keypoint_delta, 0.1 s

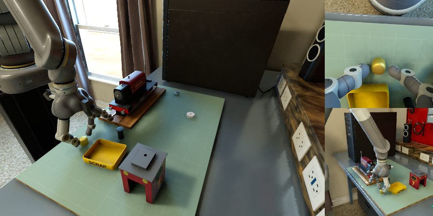R -268 405 434, 0 100 0, 40 0 92, 33, tips 0 -30 176, 30 115 165, 0 27 177, -30 116 164. Base. Camera 456, 1 55 83, 100 -2 0

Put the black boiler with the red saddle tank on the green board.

R500484500498500496502500504t500500500i500505496m500500500r500508493 B500500500
